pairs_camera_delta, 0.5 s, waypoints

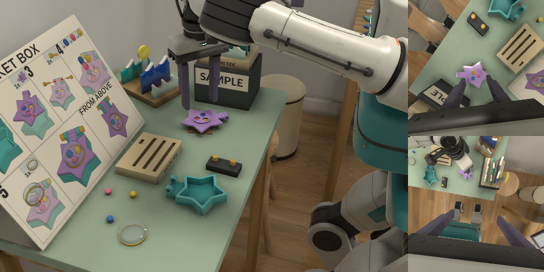R 207 -306 918, 1 80 60, 32 -57 76, 128. L -10 -87 1042, 1 80 60, -88 29 -37, 62. Base. Camera 630, -1 -80 -60

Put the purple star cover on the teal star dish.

R: position x=+0 y=+0 z=+0 | L: position x=+4 y=+34 z=+25 rotation rx=+0.0 ry=+0.0 rz=+0.5 grip=-1 | base forward=+0 left=+0 turn_left=+0.0
